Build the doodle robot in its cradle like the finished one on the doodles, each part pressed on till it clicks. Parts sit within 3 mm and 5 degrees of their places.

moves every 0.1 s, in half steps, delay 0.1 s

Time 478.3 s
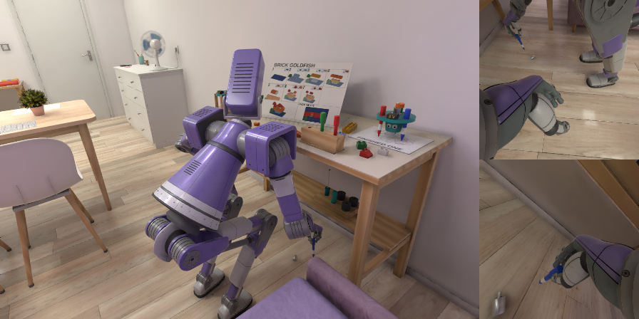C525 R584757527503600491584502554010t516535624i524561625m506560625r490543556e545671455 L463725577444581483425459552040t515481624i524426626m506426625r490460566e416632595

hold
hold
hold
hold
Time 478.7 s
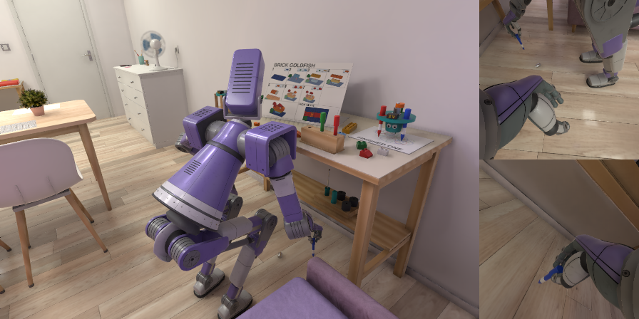C525 R585757527503600491584502554010t516535624i524561625m506560625r490543556e545670455 L463725577444581483425459552040t515481624i524426626m506426625r490460566e416632595

hold
hold
hold
hold
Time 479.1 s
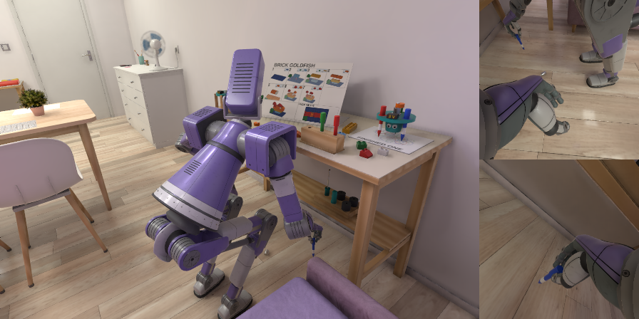C525 R585757527503600491584502554010t516535624i524561625m506560625r490543556e545670455 L463725577444581483425459552040t515481624i524426626m506426625r490460566e416632595

hold
hold
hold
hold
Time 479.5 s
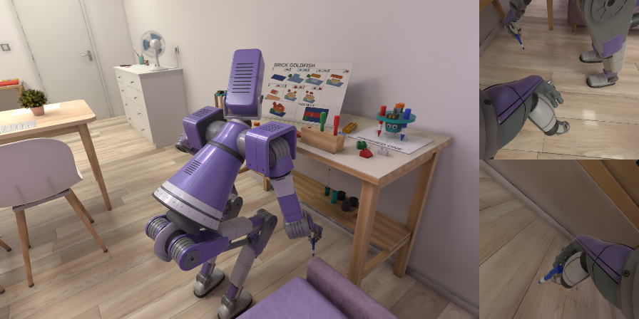C525 R585757527503600491584502554010t516535624i524561625m506560625r490543556e545670455 L463725577444581483425459552040t515481624i524426626m506426625r490460566e416632595

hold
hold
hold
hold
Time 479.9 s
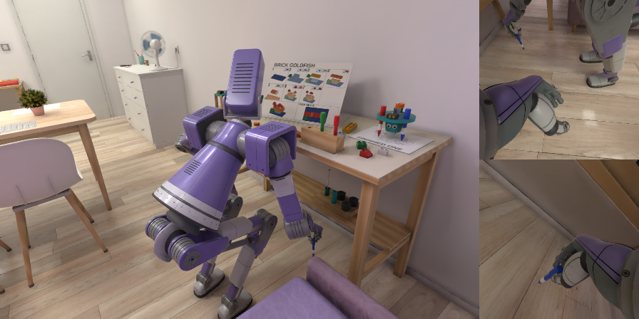C525 R585757527503600491584502554010t516535624i524561625m506560625r490543556e545670455 L463725577444581483425459552040t515481624i524426626m506426625r490460566e416632595

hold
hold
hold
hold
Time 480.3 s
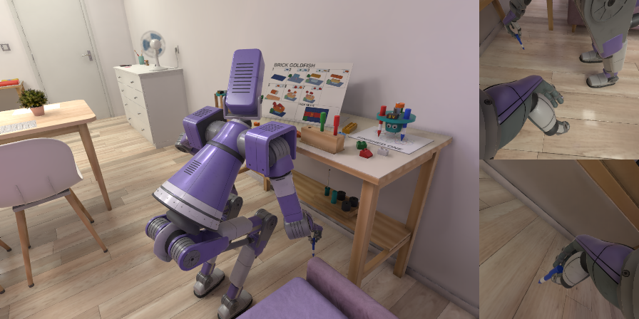C525 R585757527503600491584502554010t516535624i524561625m506560625r490543556e545670455 L463725577444581483425459552040t515481624i524426626m506426625r490460566e416632595

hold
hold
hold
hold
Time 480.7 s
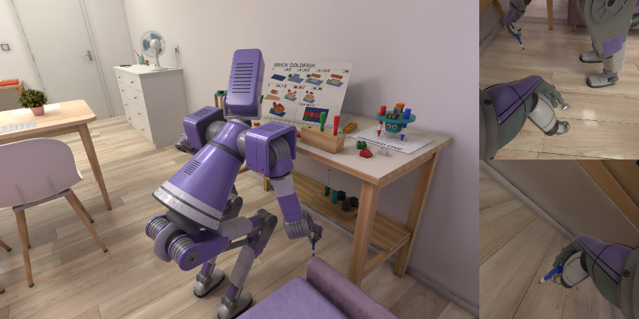C525 R585757527503600491584502554010t516535624i524561625m506560625r490543556e545670455 L463725577444581483425459552040t515481624i524426626m506426625r490460566e416632595

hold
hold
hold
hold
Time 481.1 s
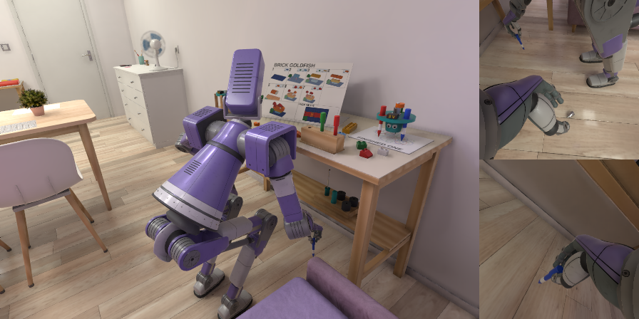C525 R585757527503600491584502554010t516535624i524561625m506560625r490543556e545670455 L463725577444581483425459552040t515481624i524426626m506426625r490460566e416632595

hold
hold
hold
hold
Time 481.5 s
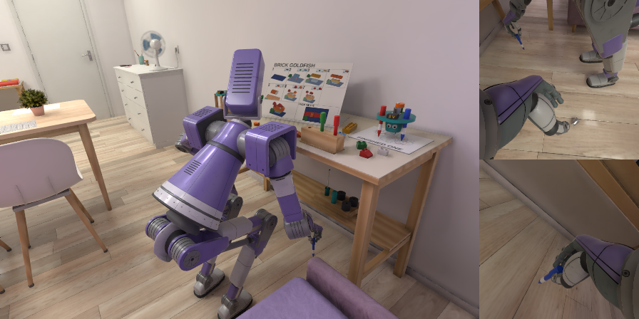C525 R585757527503600491584502554010t516535624i524561625m506560625r490543556e545670455 L463725577444581483425459552040t515481624i524426626m506426625r490460566e416632595

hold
Rt500517494m500492497
hold
hold
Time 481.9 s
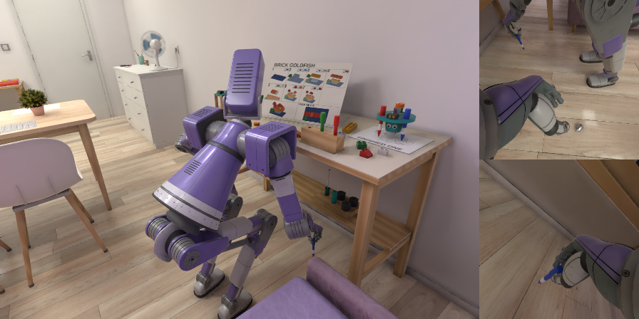C525 R585757527503600491584502554010t515535624i524561625m506560625r490543556e545670455 L463725577444581483425459552040t515481624i524426626m506426625r490460566e416632595

hold
hold
hold
hold
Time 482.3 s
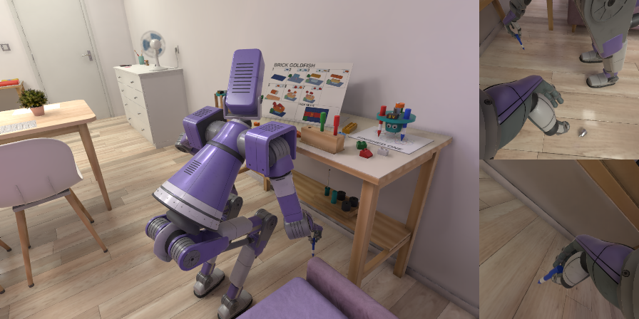C525 R585757527503600491584502554010t515535624i524561625m507560625r490543556e545670455 L463725577444581483425459552040t515481624i524426626m506426625r490460566e416632595

hold
hold
hold
hold
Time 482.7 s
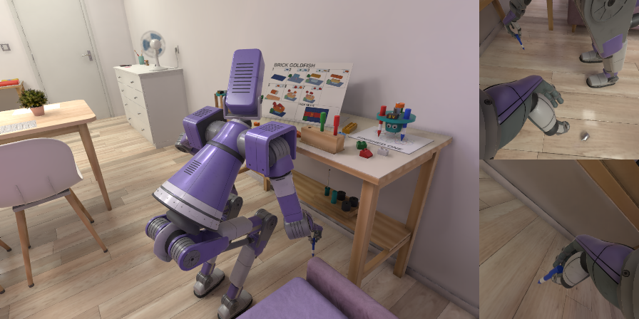C525 R585757527503600491584502554010t515535624i524561625m507560625r490543556e545670455 L463725577444581483425459552040t515481624i524426626m506426625r490460566e416632595

hold
hold
hold
hold
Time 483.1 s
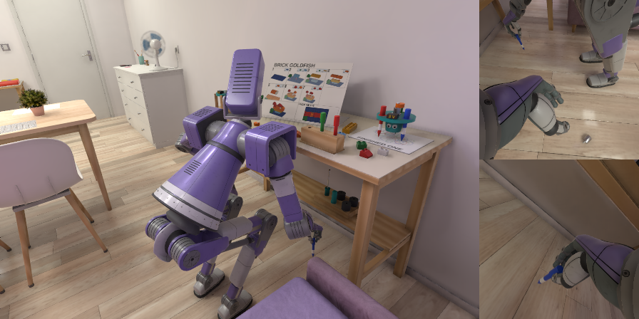C525 R585757527503600491584502554010t515535624i524561625m507560625r490543556e545670455 L463725577444581483425459552040t515481624i524426626m506426625r490460566e416632595

hold
hold
hold
Rt502517494i498491497m499491496
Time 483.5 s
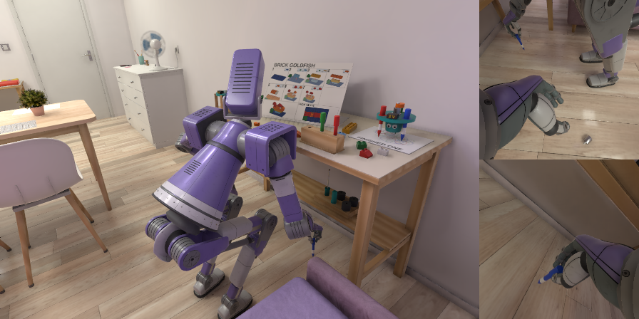C525 R585757527503600491584502554010t515535624i524561625m507560625r490543556e545670455 L463725577444581483425459552040t515481624i524426626m506426625r490460566e416632595

hold
L498502499500496503500
Rt501516494 L496506499502490507500
L493510499503482513500
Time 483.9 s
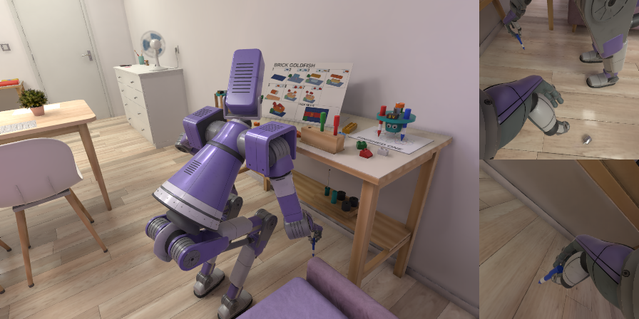C525 R585757527503600491584502554010t515535624i524561625m506560625r490543556e545670455 L463725577444581483425459552040t515481624i524426626m506426625r490460566e416632595

L490514500503476515500
L489518501503472518500
L487522500505466522500
L486524499507460526500
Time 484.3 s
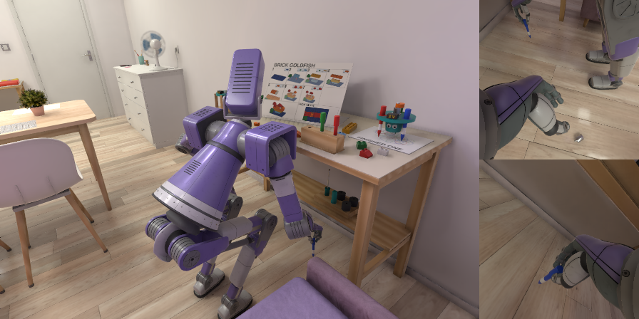C525 R585757527503600491584502554010t515535624i523561625m506560625r490543556e545670455 L461728576438574474423449537040t515481624i524426626m506426625r490460566e416633594

L484526497510456529500
L483530499512450533500
L481534498513446534500
L480538496515442536500
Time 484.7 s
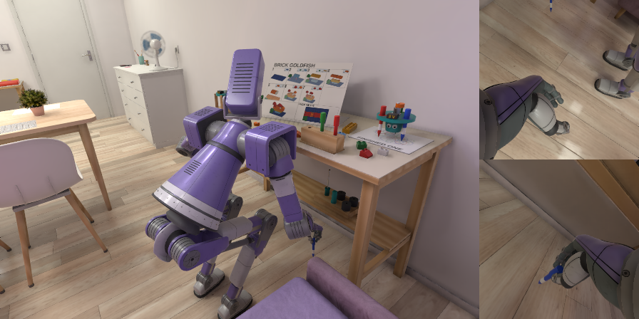C525 R585757527503600491584502554010t515535624i523561625m506560625r490543556e545670455 L457733575435562457428431508040t515481624i524426626m506426625r490460566e417637593

L478538498518440535500e506516492
L478540498519438537500e506516492
L479542501522436536500e506518489
L474544500524434538500e506520487
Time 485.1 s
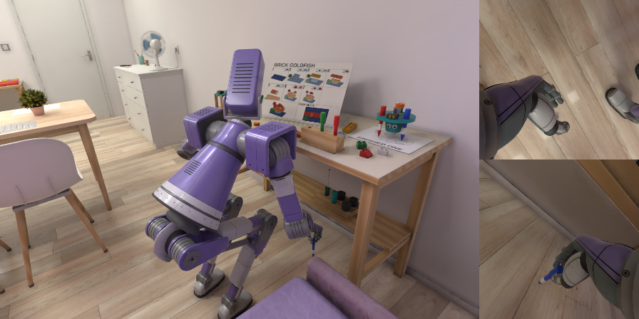C525 R585757527503600491584502554010t515535624i523561625m506560625r490543556e545671455 L453741574443552436455415472040t515481624i524426626m506426625r490460566e418641590

L472546503525432539500e506520484
L471546504528432539500e506522484
R500500500 L469544506532434537500e504518485
L468544505533436535500e502518481
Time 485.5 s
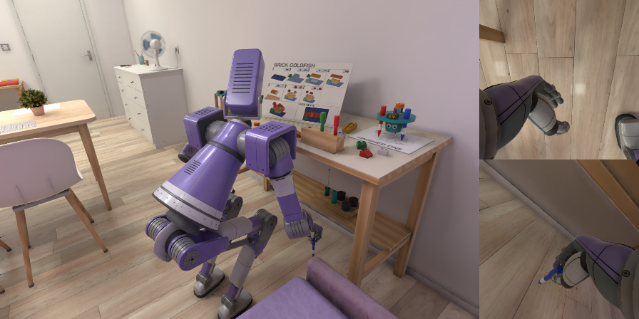C525 R585757527503600491584502554010t515535624i523561625m506560625r490543556e545671455 L449750574462551423495415447040t515481624i524426626m506426625r490460566e420645587

L464542506533438532500e504518483
L462540508534440531500e506518484
L462536508536444529500e504516485
L462532505534448528500e506516487
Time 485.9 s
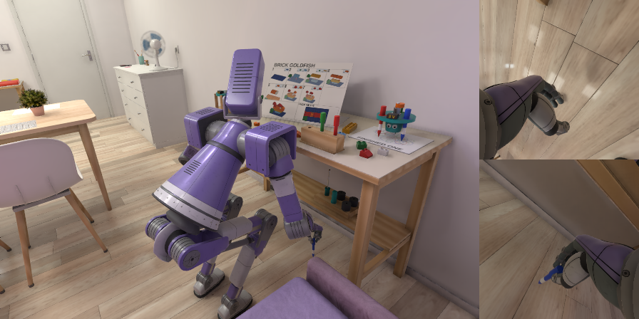C525 R585757527503600491584502554010t515535624i523561625m506560625r490543556e545670455 L441760575487565425549438438040t515481624i524426626m506426625r490460566e421649584

L460528508535450526500
L464526509533454522500
L465522508532458521500
L466518506529464519500e506510489
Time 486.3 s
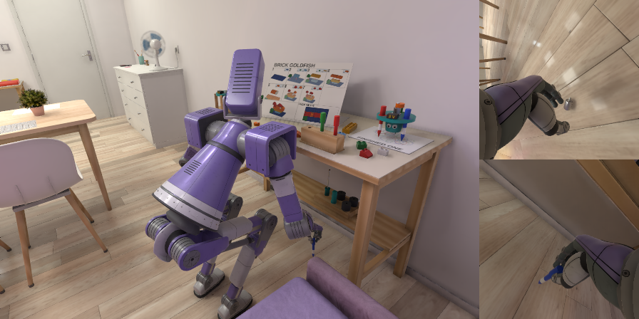C525 R585757527503600491584502554010t515535624i523561625m506560625r490543556e545670455 L433767578499580440579465450040t515481624i524426626m506426625r490460566e422653580

L471514507526470516500e507506495
L475510505523474513500
L479508503518478510500
L485506503515484507500
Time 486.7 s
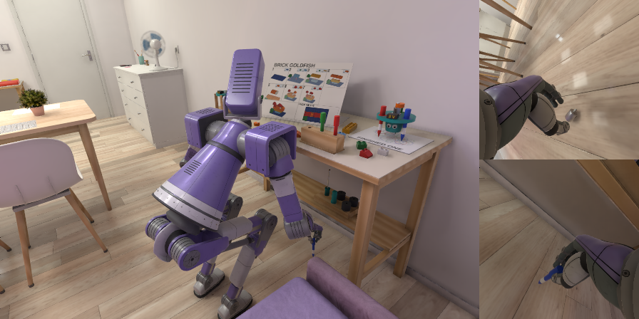C525 R585757527503600491584502554010t515535624i523561625m506560625r490543556e545670455 L427771579500590457593484466040t515481624i524426626m506426625r490460566e422655578

L487504503511490506500
L494502501505494504500
L497500500
L500500500
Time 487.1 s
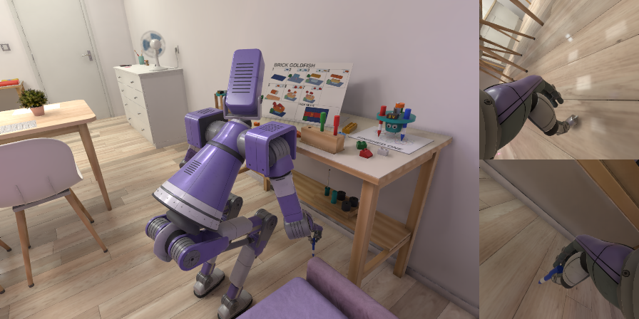C525 R585757527503600491584502554010t515535624i523561625m506560625r490543556e545670455 L424772580500593464596490474040t515481624i524426626m506426625r490460566e423656576

hold
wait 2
Rt500515495m500492497
L498500499
hold
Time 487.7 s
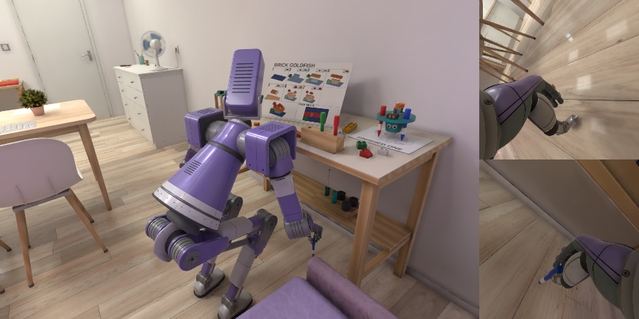C525 R585757527503600491584502554010t515535624i523561625m506560625r490543556e545670455 L424772580500593464596490474040t515481624i524426626m506426625r490460566e423656576

L498500499
hold
hold
L500522490500504503500
L502544478499508504500
